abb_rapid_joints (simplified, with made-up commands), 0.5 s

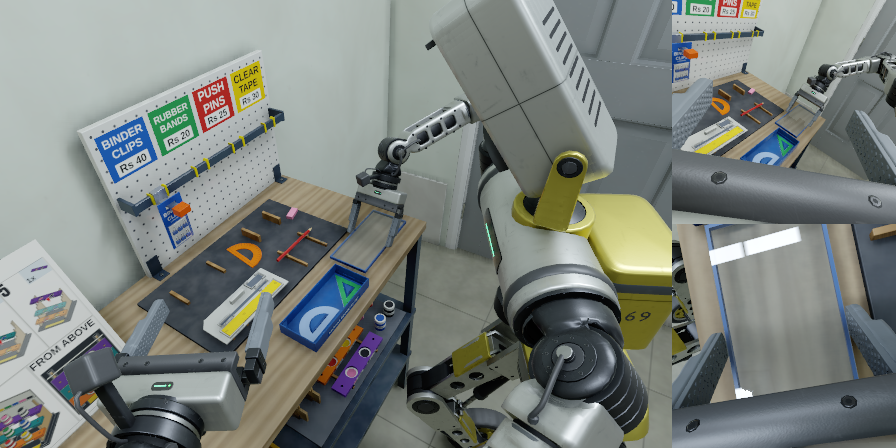R joints 77 101 -96 132 -79 48 -42, 307 -290 32, 24 47 -85, 89 -45 0, 96. L joints 53 45 -6 88 -50 88 -35, 448 221 363, 5 -100 -7, -99 -6 11, 110. Torso joints 331. Base. Camera 265 491 712, 12 -76 -63, -99 -11 -5
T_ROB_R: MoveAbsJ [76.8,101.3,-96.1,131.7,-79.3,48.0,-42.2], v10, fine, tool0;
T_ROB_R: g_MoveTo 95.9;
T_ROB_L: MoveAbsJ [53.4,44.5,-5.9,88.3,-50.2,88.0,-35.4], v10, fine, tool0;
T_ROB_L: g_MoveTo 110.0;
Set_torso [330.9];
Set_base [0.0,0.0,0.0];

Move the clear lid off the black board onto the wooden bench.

T_ROB_R: MoveAbsJ [75.0,100.0,-97.9,130.5,-80.7,45.1,-42.9], v40, fine, tool0;
T_ROB_R: g_MoveTo 109.9;
Set_base [-0.1,0.0,0.0];
